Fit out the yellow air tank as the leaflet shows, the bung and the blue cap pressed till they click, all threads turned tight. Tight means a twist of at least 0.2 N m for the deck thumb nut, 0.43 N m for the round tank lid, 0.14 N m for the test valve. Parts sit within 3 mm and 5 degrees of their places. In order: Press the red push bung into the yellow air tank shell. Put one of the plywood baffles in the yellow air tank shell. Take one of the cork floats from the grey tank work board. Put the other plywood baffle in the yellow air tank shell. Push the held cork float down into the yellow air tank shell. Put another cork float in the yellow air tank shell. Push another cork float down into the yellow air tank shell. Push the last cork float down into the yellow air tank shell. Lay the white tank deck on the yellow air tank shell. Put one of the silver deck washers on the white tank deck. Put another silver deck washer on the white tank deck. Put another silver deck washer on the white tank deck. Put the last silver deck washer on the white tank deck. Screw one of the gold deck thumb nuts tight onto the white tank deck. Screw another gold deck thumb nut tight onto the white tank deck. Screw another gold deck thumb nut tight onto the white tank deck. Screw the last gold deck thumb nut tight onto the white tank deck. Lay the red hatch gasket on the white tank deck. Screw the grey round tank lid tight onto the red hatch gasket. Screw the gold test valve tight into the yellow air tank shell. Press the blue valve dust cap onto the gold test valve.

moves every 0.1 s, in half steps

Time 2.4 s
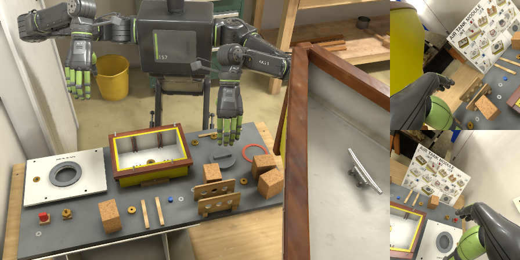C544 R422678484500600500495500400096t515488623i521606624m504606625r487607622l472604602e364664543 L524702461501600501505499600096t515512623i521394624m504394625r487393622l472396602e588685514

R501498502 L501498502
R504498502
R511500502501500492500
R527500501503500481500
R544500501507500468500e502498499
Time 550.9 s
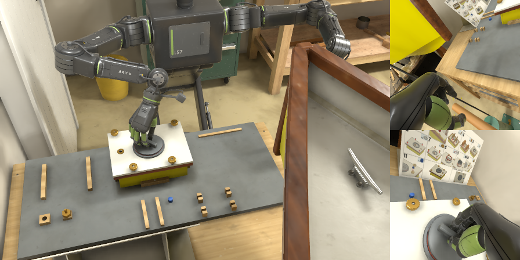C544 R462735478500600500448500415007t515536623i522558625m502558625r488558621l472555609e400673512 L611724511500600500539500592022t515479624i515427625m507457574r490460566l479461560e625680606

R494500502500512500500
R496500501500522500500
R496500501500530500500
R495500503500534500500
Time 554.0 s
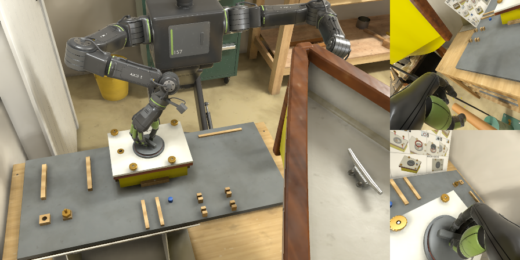C544 R462735478499600499419499442011t510533624i520556625m503561626r487565622l472555609e411666508 L611724511500600500539500592022t515479624i515427625m507457574r490460566l479461560e625680606

Rt501495500i501506500m499505500r500505500l500507500
Rt504489500i501515500m500513499r500512500l500515500
Rt504491500i501512500m501510499r500508500
Rt503496500i500507500m502504500r501501500l501509500
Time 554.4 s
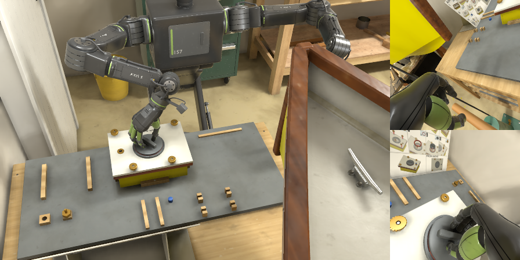C544 R462735478499600499418499443033t513523624i521569625m502572625r487576622l472569609e412666508 L611724511500600500539500592022t515479624i515427625m507457574r490460566l479461560e625680606

R497496502500502500500r501495500
R495482503502506499500m501498500l500502500
R496468505500506497500e501474509
R496460505m500499500e502460513
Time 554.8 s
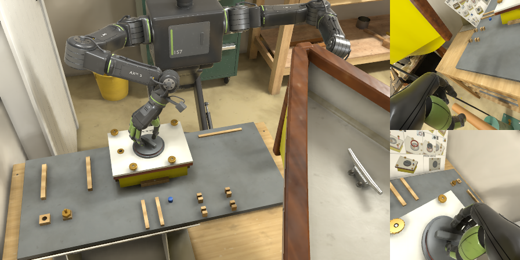C544 R462732478500600500416500445033t514523624i521570625m504571625r488571622l472573609e411664508 L611724511500600500539500592022t515479624i515427625m507457574r490460566l479461560e625680606

R496460505e504464512
R497476502e499486506
R497492500
hold
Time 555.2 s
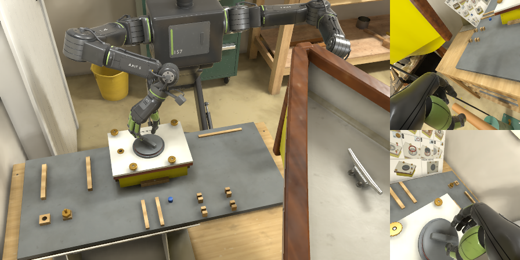C544 R461726478500600500416500445032t514523624i521570625m504570625r488571622l472573609e411660510 L611724511500600500539500592022t515479624i515427625m507457574r490460566l479461560e625680606

hold
hold
Rt500496502i499506502m500495497r500499499
Rt501485502i498518502m501483485r500485492l501494499
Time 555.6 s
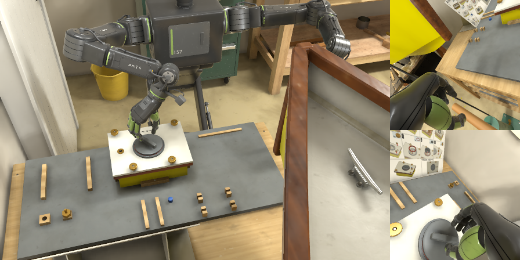C544 R462726478500600500416500445036t514520625i520575626m504566623r488569621l472573609e411660510 L611724511500600500539500592022t515479624i515427625m507457574r490460566l479461560e625680606

Rt501473501i496528500m501477469r502471472l505476487
Rt500471498i495527497m502481460r502474458l507468469
Rm501491468r502487458l505477460
Rt500491498r501497477l501492469
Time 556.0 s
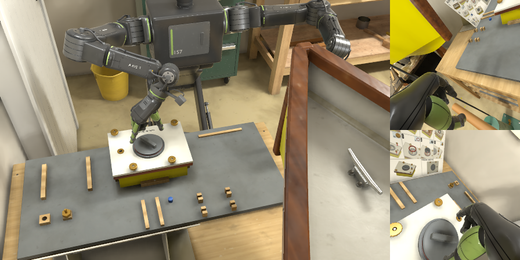C544 R461726478500600500416500445069t515490624i515604624m506543578r490539573l479539572e411660510 L611724511500600500539500592022t515479624i515427625m507457574r490460566l479461560e625680606

Rm500500493l501499485
Rr500500498l501500496
R492498499t500511501i500494501r500501496l500500495
R474498484500496500500t500516501i500489501
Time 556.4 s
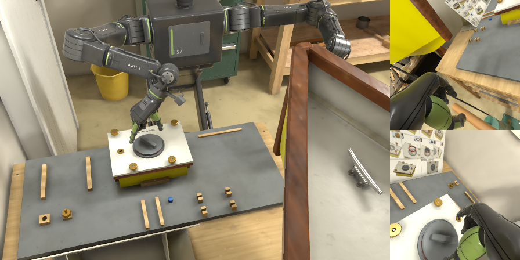C544 R461726478500600500417500445062t515495624i515601625m506544574r490540567l479539561e411660510 L611724511500600500539500592022t515479624i515427625m507457574r490460566l479461560e625680606

R453498464500490500500t500515501i500485501r500501498l500500497
R430498444500482500500t500512500i500487500
R412498432500476500500t500513500i500487500e427516536
R406498429500472500500t500513500i500488500e434514538
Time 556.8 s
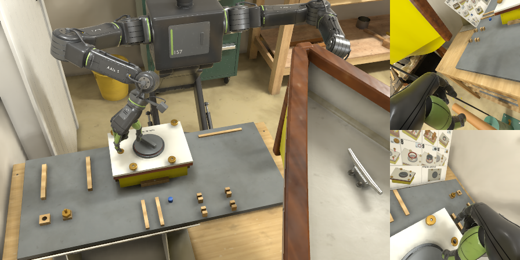C544 R445726465500600501425500433036t515513624i515583625m506544574r490540566l479539559e399663515 L611724511500600500539500592022t515479624i515427625m507457574r490460566l479461560e625680606

R405498427498472501500t500506500
R405498427497472500500t501512499i501487499m500500499r500500499l500500499
R405502427497470500500t500502500i500495500m501500500r499500500l500500501
R408514427498470501500t500502500l500500501e466524524
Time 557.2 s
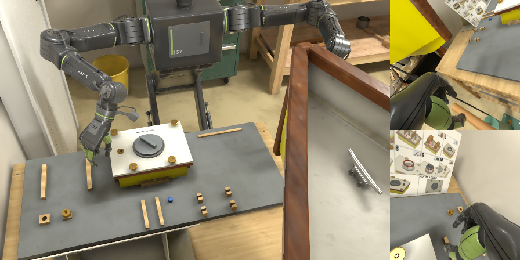C544 R425727449500600500442500419022t515521624i516572625m506544574r490540566l479539560e387668523 L611724511500600500539500592022t515479624i515427625m507457574r490460566l479461560e625680606

R409530429498470501500t501513497i501486497m500500499r500500499l500500499e475524517
R417546433497472500500t499500500i500501500m499500500r501500500l500500499e484528509
R423560439497472500500t499497501
R430564444497472500500m500500501r500500501l500500501
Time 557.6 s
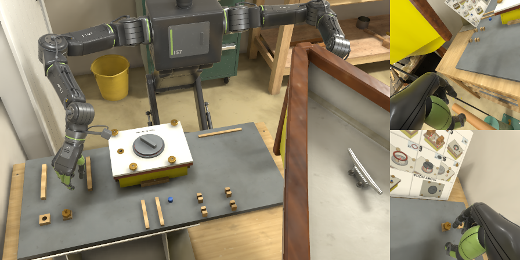C544 R407738434500600501460500408020t515523624i516572625m506544574r491540566l478539559e383674525 L611724511500600500539500592022t515479624i515427625m507457574r490460566l479461560e625680606

R436562450497476500500t500497500
R450550459497482500500
R465536471497488500500
R476524480
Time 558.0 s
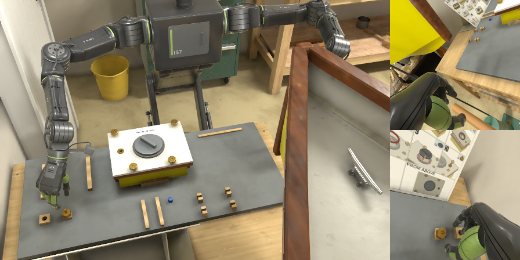C544 R397749426500600500472500404023t515521624i516573625m506544574r490540566l478539560e385680522 L611724510500600500539500592022t515479624i515427625m507457574r490460566l479461560e625680606

R486514488500498500500
R494506495
hold
hold
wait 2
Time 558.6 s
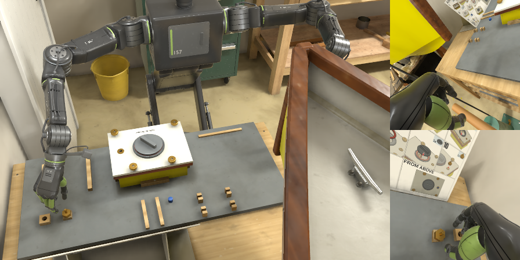C544 R395750425500600500472500404023t515521624i516573625m506544574r490540566l478539560e386681520 L611724511500600500539500592022t515479624i515427625m507457574r490460566l479461560e625680607

hold
R501498502
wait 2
R501500502
R508514497
R514528493
R514536495e519508482
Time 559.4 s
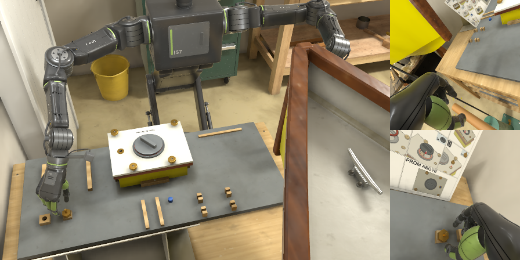C544 R397754424500600500472500404023t515521624i516573625m506544574r490540566l478539560e388683519 L611724511500600500539500592022t515479624i515427625m507457574r490460566l479461560e625680606

R508534497499502498500
R504526499
R500520503
R500510503
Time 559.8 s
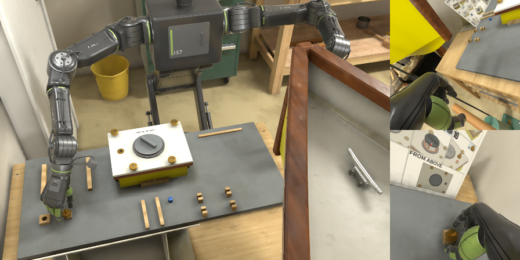C544 R398761423500600500471500404023t515521624i516573625m506544574r490540566l478539560e390685517 L611724511500600500539500592022t515479624i515427625m507457574r490460566l479461560e625680607

hold
hold
Rt500505500i499496500
hold
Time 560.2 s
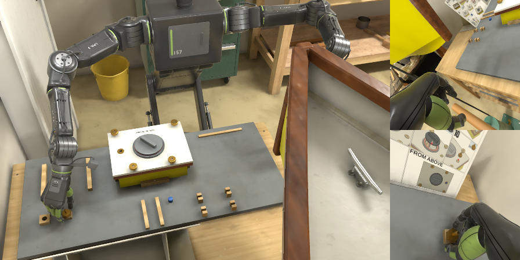C544 R398761423500600500471500404019t515523624i515571625m506543574r490540566l478539560e390685517 L611724511500600500539500592022t515479624i515427625m507457574r490460566l479461560e625680607

Rt500505500i500496500
Rt500504500i500495500
Rt500503500
Rt500504500i500495500
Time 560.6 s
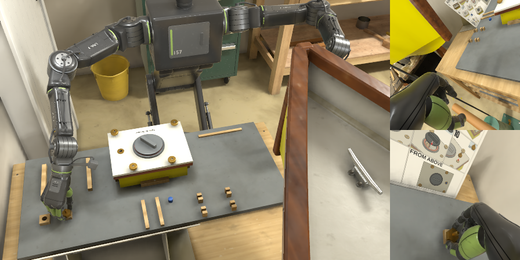C544 R398761423500600500472500404013t515527624i515567625m506543574r490540566l478539560e390685517 L611724511500600500539500592022t515479624i515427625m507457574r490460566l479461560e625680607

Rt500504500i500495500
Rt500499500i500495500
Rt501505499i501495499l501500499
Rt501513496i502487496m500500497r500500498l501500498
Rt502522493i503481493r500500497l501500497
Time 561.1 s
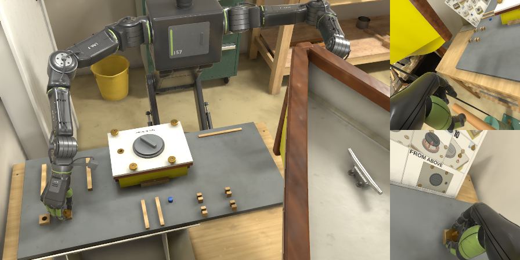C544 R398761423500600500472500404010t515529624i515564626m506544573r490540565l479539558e390685517 L611724511500600500539500592022t515479624i515427625m507457574r490460566l479461560e625680606

Rt502521493i503480492m500500497r500500497
Rt503521494i504478492m500500497r500500497l501500497
Rm500500497r500500497
Rm500500497r500500497l500500498
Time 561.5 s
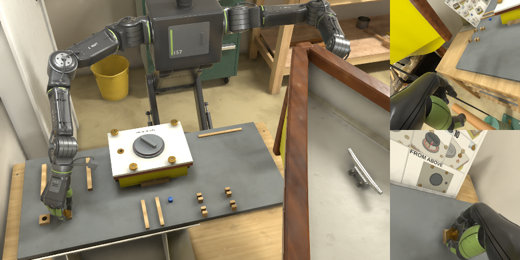C544 R398761423500600500472500404009t515531624i517565626m506544569r490540561l479539555e390685517 L611724511500600500539500592022t515479624i515427625m507457574r490460566l479461560e625680607

Rm500500497r500500497l500500498
hold
R500496503m500500497r500501498l500501498
R501486504
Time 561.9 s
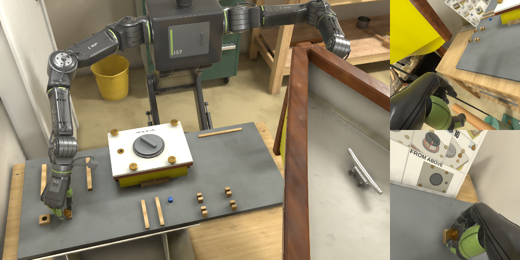C544 R398761423500600500472500404009t515531624i517565626m506544565r491540558l479540553e390685517 L611724511500600500539500592022t515479624i515427625m507457574r490460566l479461560e625680606

R505472507498498501500
R509462513498488501500t503520493m500501498r499501498l500501499
R515460519500478500500
R519456521500460500500
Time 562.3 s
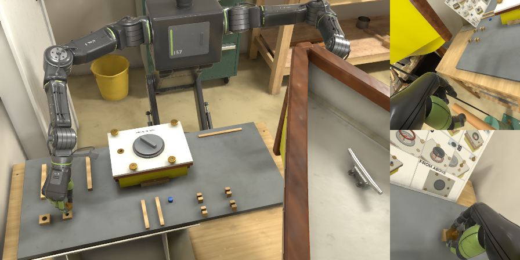C544 R401753426500600500484500401009t515530624i517564626m506545563r490541557l478541552e387682520 L611724511500600500539500592022t515479624i515427625m507457574r490460566l479461560e625680607

R522454524500444500500r500502499l500501499
R523454526500436500500
R524454527500432500500
R525454529500432500500
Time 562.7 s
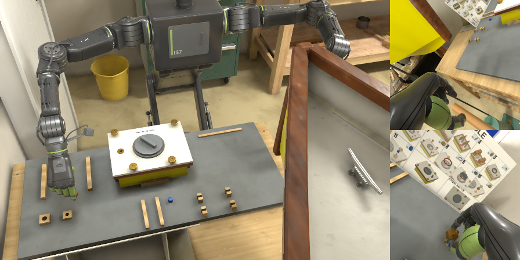C544 R406744431499600499531500405009t515530624i517564626m506545563r490543556l478542551e381682526 L611724511500600500539500592022t515479624i515427625m507457574r490460566l479461560e625680606

R526456531502432499500e496500505
R529458531502432499500e504498495
R532460532500432500500e509498489
R532468536500432500500e512498486
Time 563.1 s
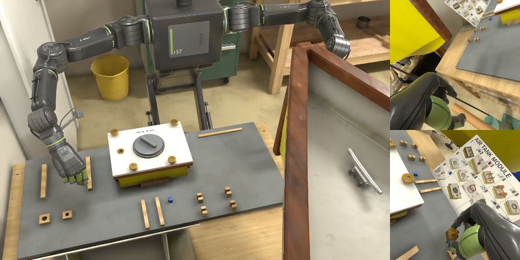C544 R412735438500600499573500432009t515530624i517564626m506545563r490543556l478542551e381682526 L611724511500600500539500592022t515479624i515427625m507457574r490460566l479461560e625679606

R533472538500432500500
R536478541500432500500
R537486540500434500500t504520493
R539494541503432500500
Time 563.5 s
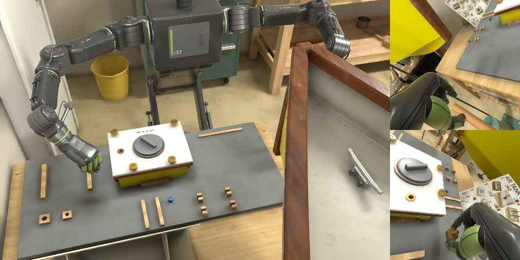C544 R420732446500600499597499476009t516530624i517564626m506545563r490543556l478542551e384683523 L611724511500600500539500592022t515479624i515427625m507457574r490460566l479461560e625680606

R540498543503432500500
R540500543501434502500e529496472
R540498543501434502500e531494474
R540496543500432500500e532496473
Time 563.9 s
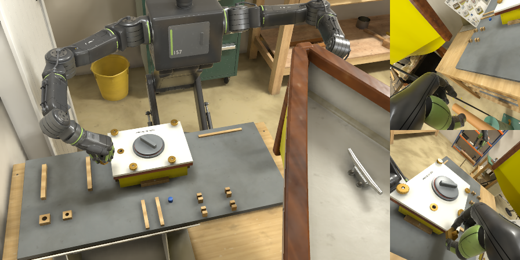C544 R429731455500600499596500527009t517530624i517564626m506545563r490543556l478542551e390682517 L611724511500600500539500592022t515479624i515427625m507457574r490460566l479461560e625680606

R539500541500434500500e532500473
R533500538501442502500e528500481
R527498532501452502500e525496483
R521498527500464500500
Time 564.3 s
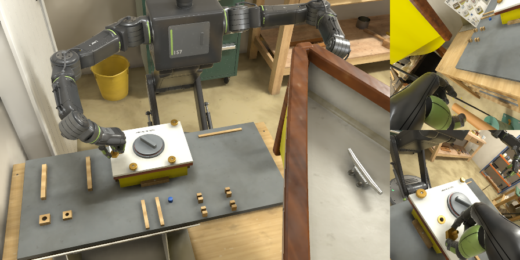C544 R436732462500600499578501563009t517530624i517564626m506545563r490543556l478542551e395682513 L611724511500600500539500592022t515479624i515427625m507457574r490460566l479461560e625680607

R520496522502474499500
R518498522502486499500
R516498520
R509498513
